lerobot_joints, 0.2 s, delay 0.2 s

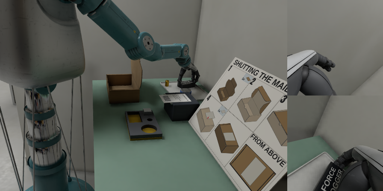R joints 40 22 -12 48 19 -46 27, 615 -396 31, 8 15 -98, 89 -45 0, 79, tips 15 0 124, 21 94 126, 4 95 125. L joints -26 10 12 113 126 -43 -18, 350 193 228, 31 -93 18, -94 -34 -11, 96, tips 15 12 123, 21 -106 124, 4 -106 125. Torso joints 434. Base. Camera -529 -870 476, 77 50 -40, 56 -83 4
{"right_j1.pos": 39.7, "right_j2.pos": 22.4, "right_j3.pos": -12.4, "right_j4.pos": 47.9, "right_j5.pos": 18.6, "right_j6.pos": -46.1, "right_j7.pos": 27.2, "right_grip.pos": 83, "right_thumb_x.pos": 15.1, "right_thumb_y.pos": 0.3, "right_thumb_z.pos": 124.4, "right_index_x.pos": 21.0, "right_index_y.pos": 94.3, "right_index_z.pos": 125.7, "right_middle_x.pos": 3.9, "right_middle_y.pos": 94.8, "right_middle_z.pos": 125.4, "left_j1.pos": -25.7, "left_j2.pos": 9.7, "left_j3.pos": 11.8, "left_j4.pos": 113.2, "left_j5.pos": 126.2, "left_j6.pos": -43.3, "left_j7.pos": -17.6, "left_grip.pos": 100, "left_thumb_x.pos": 15.1, "left_thumb_y.pos": 11.9, "left_thumb_z.pos": 123.1, "left_index_x.pos": 21.2, "left_index_y.pos": -105.6, "left_index_z.pos": 124.2, "left_middle_x.pos": 4.1, "left_middle_y.pos": -106.2, "left_middle_z.pos": 125.3, "t1.pos": 433.7, "forward.pos": 0.0, "left.pos": 0.0, "turn_left.pos": 0.0}

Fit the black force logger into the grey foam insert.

{"right_j1.pos": 31.3, "right_j2.pos": 29.2, "right_j3.pos": -10.2, "right_j4.pos": 70.1, "right_j5.pos": 24.8, "right_j6.pos": -58.9, "right_j7.pos": 24.8, "right_grip.pos": 67, "right_thumb_x.pos": 16.1, "right_thumb_y.pos": 26.0, "right_thumb_z.pos": 123.9, "right_index_x.pos": 20.3, "right_index_y.pos": 77.3, "right_index_z.pos": 126.7, "right_middle_x.pos": 4.1, "right_middle_y.pos": 85.7, "right_middle_z.pos": 125.3, "left_j1.pos": -25.7, "left_j2.pos": 9.7, "left_j3.pos": 11.8, "left_j4.pos": 113.2, "left_j5.pos": 126.2, "left_j6.pos": -43.4, "left_j7.pos": -17.7, "left_grip.pos": 100, "left_thumb_x.pos": 15.1, "left_thumb_y.pos": 11.9, "left_thumb_z.pos": 123.1, "left_index_x.pos": 21.2, "left_index_y.pos": -105.6, "left_index_z.pos": 124.3, "left_middle_x.pos": 4.1, "left_middle_y.pos": -106.1, "left_middle_z.pos": 125.3, "t1.pos": 433.8, "forward.pos": 0.0, "left.pos": 0.0, "turn_left.pos": 0.0}
